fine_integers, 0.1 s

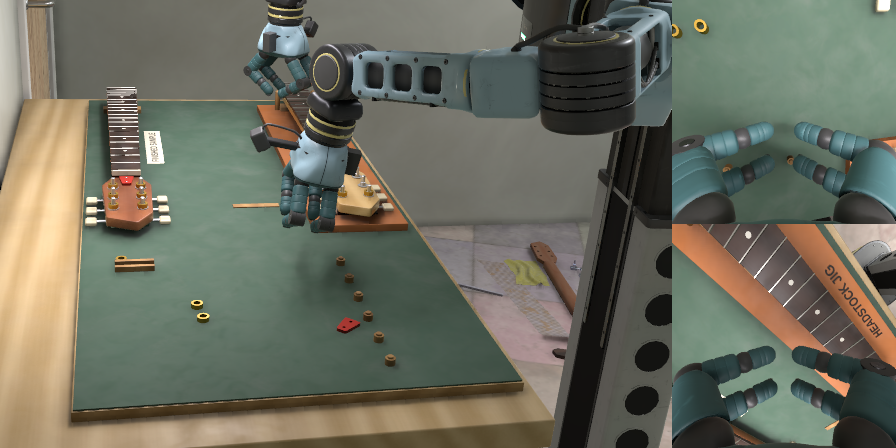R 474 -265 102, 0 0 -100, -78 63 0, 13, tips 19 -15 109, 19 15 109, -19 14 109, -19 -14 109. L 478 226 75, 21 -11 -97, 3 -99 12, 17, tips 19 16 109, 19 -17 109, -19 -17 109, -19 17 109. Base. Camera 580 1346 574, -12 -91 -40, -99 10 7
47379,-26466,10247,-13593,28305,-33,1323,1863,-1479,10944,1857,1464,10891,-1857,1412,10862,-1857,-1427,10897,47751,22592,7525,30081,626,3102,1687,1860,1634,10949,1857,-1673,10925,-1857,-1669,10889,-1857,1655,10916,0,0,0

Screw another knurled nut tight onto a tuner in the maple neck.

47375,-26482,10243,-13595,28310,-34,1304,1862,-1513,10952,1857,1446,10885,-1857,1389,10883,-1857,-1412,10892,50772,25271,7468,27928,8195,2005,1699,1860,1645,10953,1857,-1681,10916,-1857,-1633,10957,-1857,1685,10950,-2,9,3
